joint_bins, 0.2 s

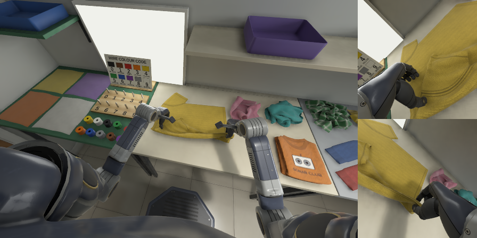R joints 47 19 -62 107 9 -86 17, 461 -168 817, -12 -1 -99, 99 4 -12, 0, tips 16 40 123, 17 54 124, 6 45 63, -10 43 56, -22 42 51. L joints 52 20 -66 96 13 -70 10, 502 180 777, -3 0 -100, -99 13 3, 60, tips 15 -9 125, 21 -84 125, 4 -84 125, -13 -84 122, -27 -87 109. Torso joints 561. Base. Head 11 55. Camera 103 14 1411, 56 11 -82, 20 -98 0

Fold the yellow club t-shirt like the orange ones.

105 156 140 102 152 115 139 0 128 128 128 128 128 128 128 128 128 128 128 128 128 128 128 128 128 128 128 128 128 128 159 128 128 128 128 128 128 128 128 128 128 128 128 128 128 128 128 128 128 128 128 128
